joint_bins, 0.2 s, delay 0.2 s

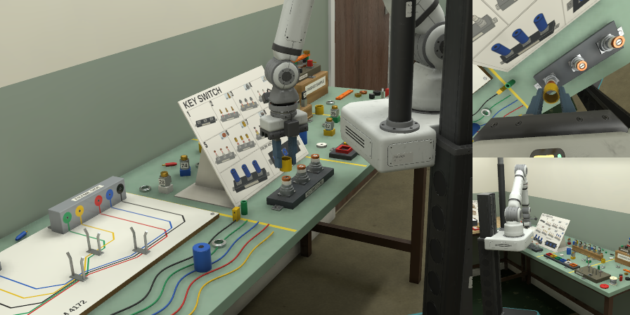R joints -91 34 130 -1 16 75, 51 391 110, 0 -1 -100, 29 -96 1, 30. Torso joints 598. Base. Camera -1386 771 683, 92 -16 -35, -20 -98 -6

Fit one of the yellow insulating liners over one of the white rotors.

128 134 127 128 123 128 60 128 128 128 128
